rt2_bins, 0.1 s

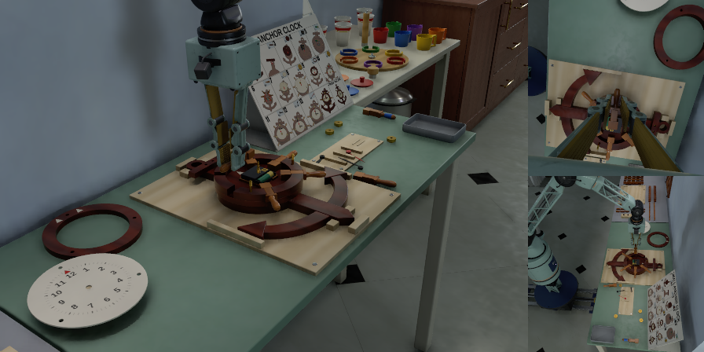R 888 67 135, -1 -2 -100, 100 3 -1, 23. Base. Camera 175 898 657, 53 -71 -46, -80 -60 -1

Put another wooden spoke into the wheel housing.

0 129 131 117 129 128 126 255 128 128 128
